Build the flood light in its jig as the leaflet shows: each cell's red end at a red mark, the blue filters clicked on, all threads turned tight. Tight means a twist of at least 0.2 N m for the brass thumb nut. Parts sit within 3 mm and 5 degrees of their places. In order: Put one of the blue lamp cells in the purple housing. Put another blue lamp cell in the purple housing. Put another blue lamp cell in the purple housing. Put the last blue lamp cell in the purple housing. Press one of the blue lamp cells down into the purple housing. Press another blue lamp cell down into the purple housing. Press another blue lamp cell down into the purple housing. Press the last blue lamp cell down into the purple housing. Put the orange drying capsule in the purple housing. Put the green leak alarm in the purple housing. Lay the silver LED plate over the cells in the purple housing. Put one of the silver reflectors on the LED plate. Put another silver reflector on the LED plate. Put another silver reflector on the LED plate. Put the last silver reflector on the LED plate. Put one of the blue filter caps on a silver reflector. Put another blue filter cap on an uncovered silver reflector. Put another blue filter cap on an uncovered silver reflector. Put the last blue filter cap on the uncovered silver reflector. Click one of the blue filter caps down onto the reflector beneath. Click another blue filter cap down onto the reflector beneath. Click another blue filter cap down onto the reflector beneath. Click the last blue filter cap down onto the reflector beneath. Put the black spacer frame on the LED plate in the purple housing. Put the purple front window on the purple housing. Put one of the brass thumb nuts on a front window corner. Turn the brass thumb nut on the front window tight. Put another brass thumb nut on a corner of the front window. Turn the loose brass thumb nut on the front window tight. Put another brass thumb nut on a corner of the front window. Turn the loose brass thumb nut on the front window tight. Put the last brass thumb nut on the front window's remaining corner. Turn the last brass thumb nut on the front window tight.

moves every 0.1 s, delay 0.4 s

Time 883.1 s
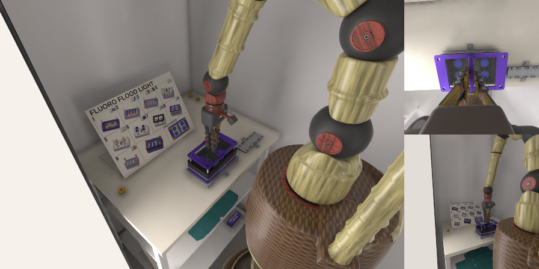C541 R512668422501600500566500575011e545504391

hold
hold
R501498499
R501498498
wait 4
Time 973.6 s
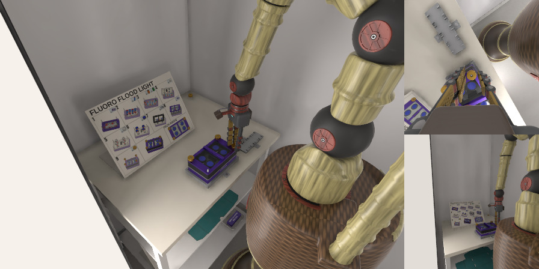C541 R535673429501600500542500409033e556508396

R500498500500439499500
R500498499500439499500
R501499499500439500500
R501499499500439500500
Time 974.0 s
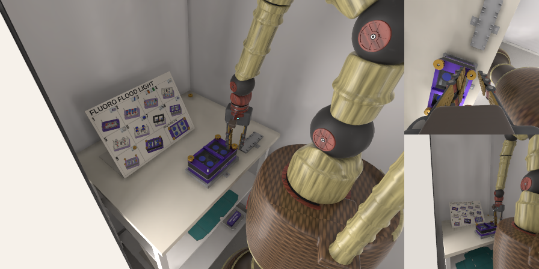C541 R535673429500600500597500476033e556508396

R501498499500439500500
R500498499500439500500
R501499499500440500500
R501499499500440500500
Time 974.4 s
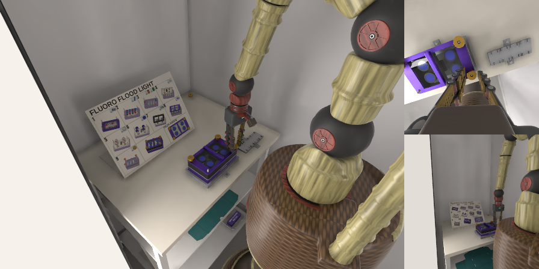C541 R535673429501600500579500561033e556508397

R501499498500439500500
R500498498500439500500
R500498499500439500500
R501498499500441500480
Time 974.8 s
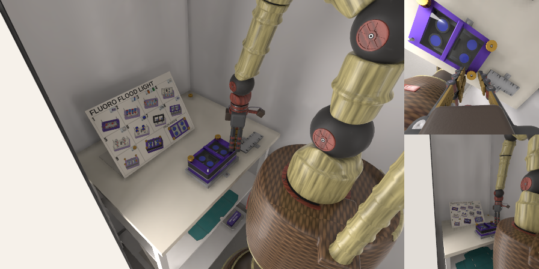C541 R535673429500600500501500600033e555508397

R501499499500451500500
R501499499500463500500
R501499499500479500500
hold
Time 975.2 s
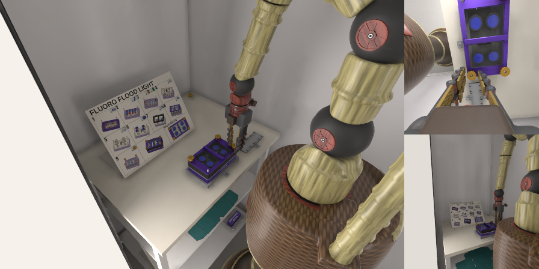C541 R534673429500600500423501563033e555508397

hold
hold
hold
hold
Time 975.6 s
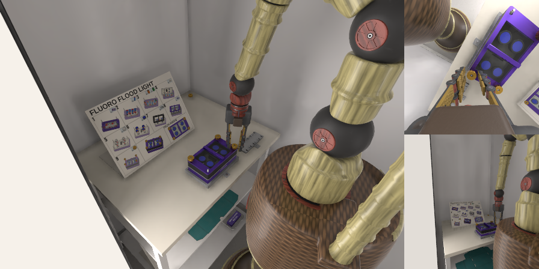C541 R535673429501600499401501513031e555508397

R501498499500525500500
R501499499500549500500
R501499499500559500500
R501499499500560500500
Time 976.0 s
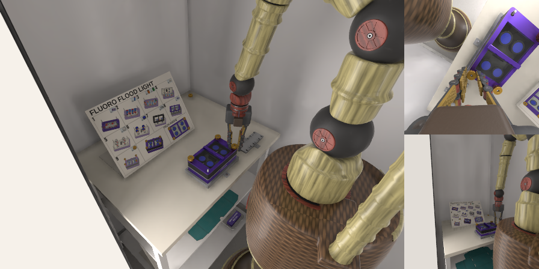C541 R535673429500600499401501512024e555508397

R501499499500560500500
R501498499500560500500
R501498499500560500500
R501498499500561500500
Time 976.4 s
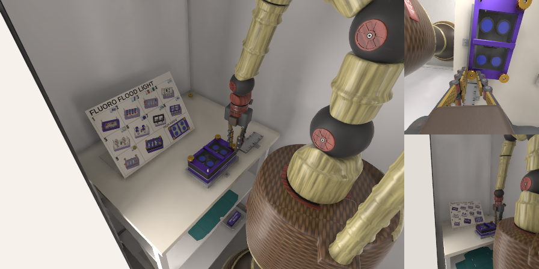C541 R535674429500600499423501564023e555508397

R501498499500561500500
R501498499500560500500
R501498499500560500500
R501498499500560500500
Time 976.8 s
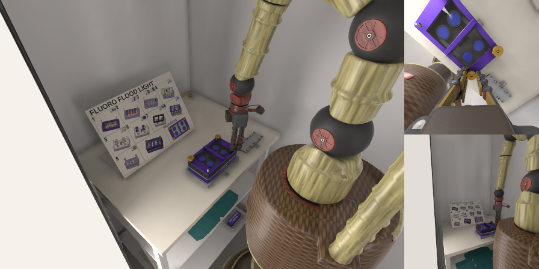C541 R535674429500600499501501600023e555508397

R501498499500560500500
R501498499500560500500
R501498499500561500500
R501498499500561500500
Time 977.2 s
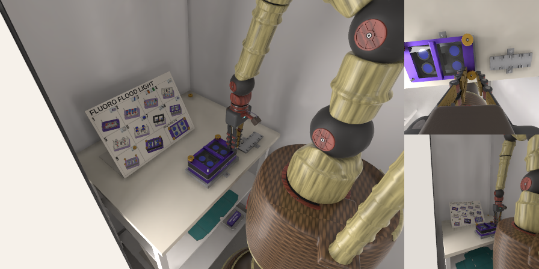C541 R535674429500600499578500562023e555508397

R501498499500560500500
R501498499500560500500
R501498499500560500500
R501498499500559500500
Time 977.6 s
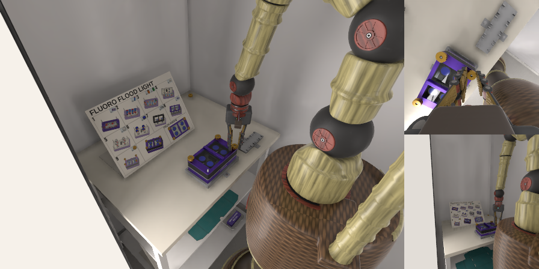C541 R535674429500600499598500479023e555508397

R501498499500556500500
R501498499500552500500
R502498499500546500500
R502498499500539499500
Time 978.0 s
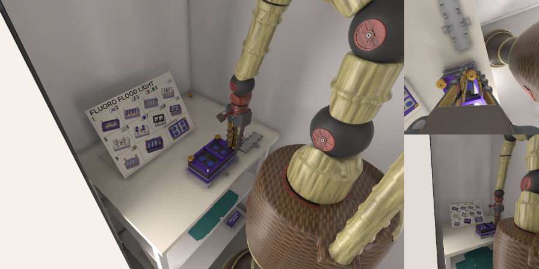C541 R535674429500600499545499411023e555508398

R502498498500524499500
hold
R502498498500504500500
hold
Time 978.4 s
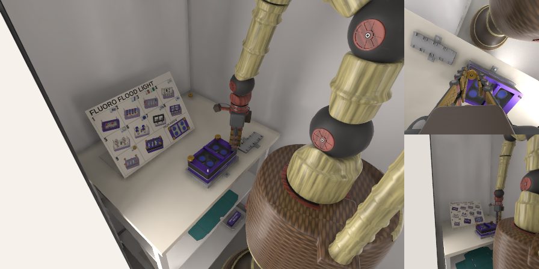C541 R534674429500600499472499404023e555508398

hold
hold
hold
hold
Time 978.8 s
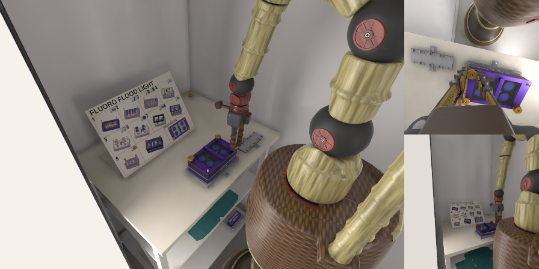C541 R534674430500600500454500411023e555508397

R502498498500511500500
R502498498500520500500
R502498498500521500500
R501498499500516499500
R501498500500510499500
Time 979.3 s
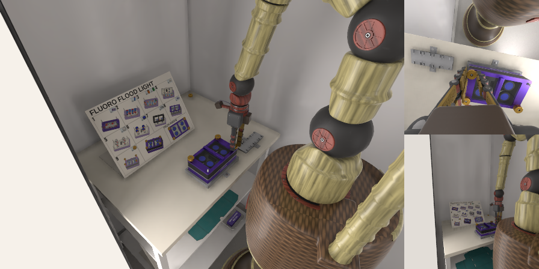C541 R534674430500600500453500412023e555508397

R501498500500504500500
hold
hold
hold
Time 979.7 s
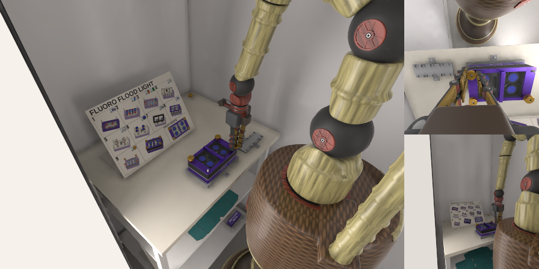C541 R535674429501600500431500428023e555508397

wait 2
R502498499500500500510
R502497499
hold
R501497500
R500497499
R500496500
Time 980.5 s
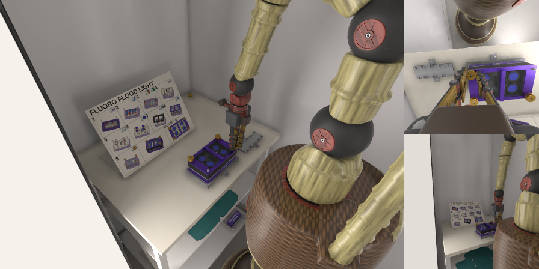C541 R535674429501600500430500428023e555508397

R499489502500499500500
R498483507500495500503
R492484521500486499500
R486490537499477499500
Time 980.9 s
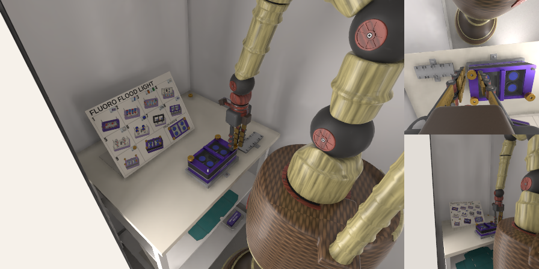C541 R535673429501600499430500429033e555507397

R481495550498471498500
R479497556499467497500
R479499557499465497500
R480500556500465498500
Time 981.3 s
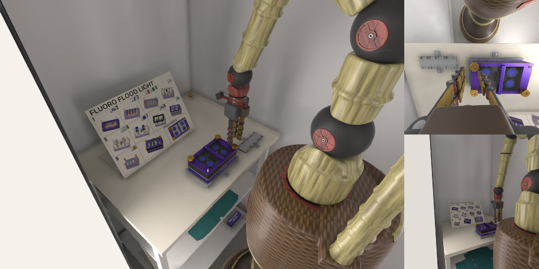C541 R532667435502600500441501419033e556505396

R480501555501466498500
R480502554501466498500
R479503555502466498500
R479504556502466498500
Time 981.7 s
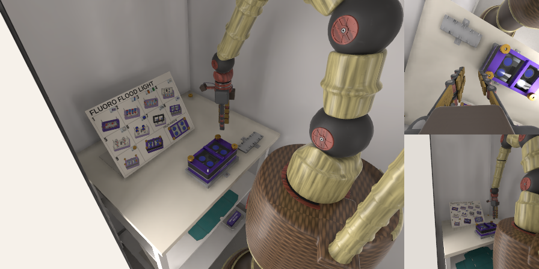C541 R523667460506600498486499401036e550511408

R479504556502466498500
R479504556503465498500
R479505555503465499500
R478505555503466499500
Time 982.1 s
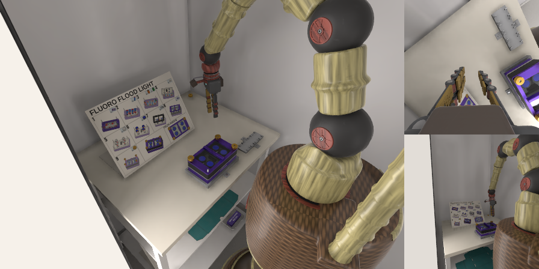C541 R513669484509600502535498406036e543521421

R478505555504466499500
R478505556504466500500
R479506555504466500500
R479507555504466500500
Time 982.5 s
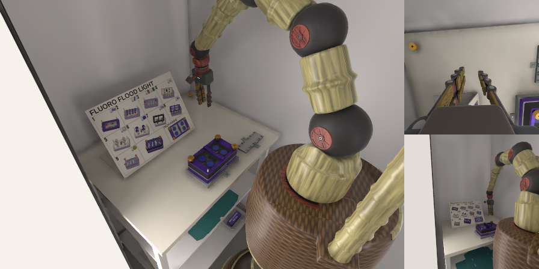C541 R504672508509599508577498436036e538533432

R480507552504467501500
R481506549504469501500
R483506541504474501500
R486507532503479501500
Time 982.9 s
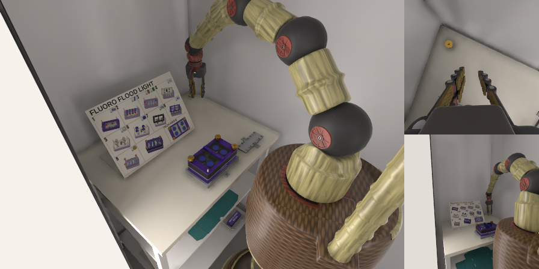C541 R494676533505599515598498481036e534548443

R492509520502487501500
R496511510502493501500
R499510502
R500506499
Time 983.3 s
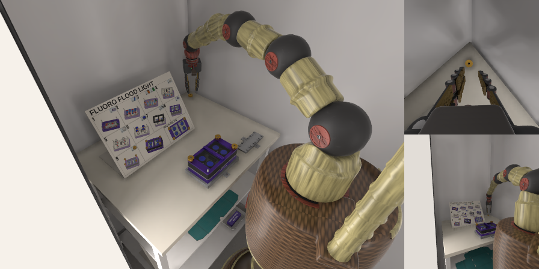C541 R486680553497598518597499522036e532568452

R501503498
R501501498
R501499498
hold
